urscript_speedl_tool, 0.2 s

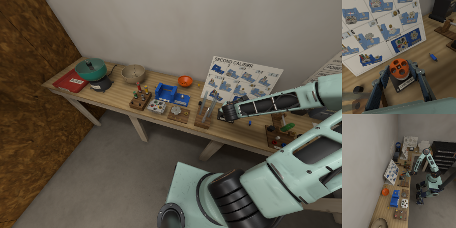R 383 580 446, 45 68 58, 79 0 -62, 58. Base. Camera 677, 0 82 57, 100 0 0

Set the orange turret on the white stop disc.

speedl(in_tool([-0.048, 0.000, 0.045, 0.00, 0.00, 0.00]), a=5)
rq_move(165)
set_base([0.000, 0.000, 0.00])
